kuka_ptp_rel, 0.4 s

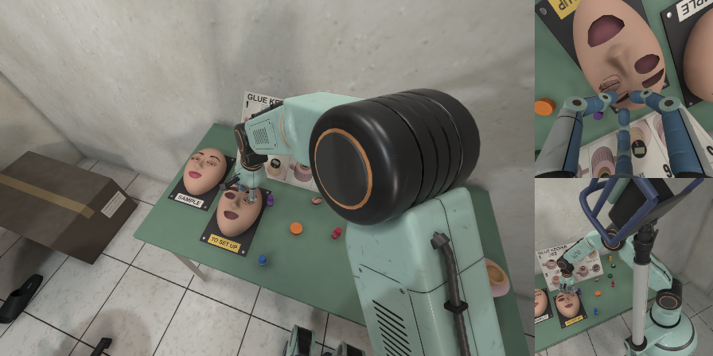R joints -43 38 90 -1 40 13, 391 410 93, 2 12 -99, 86 50 8, 22, tips 0 -18 146, 16 9 146, -17 10 146. Torso joints 268. Base. Camera 42 233 707, 55 18 -82, 31 -95 0

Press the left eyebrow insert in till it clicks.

PTP_REL {A1 0.17, A2 -0.29, A3 -0.21, A4 0.40, A5 0.88, A6 -0.40}
GRIP(24.0)
SET_thumb({thumb_x 0.0, thumb_y -1.0, thumb_z 0.5})
SET_index({index_x 0.6, index_y 1.0, index_z 0.6})
SET_middle({middle_x -0.6, middle_y 0.0, middle_z 1.2})
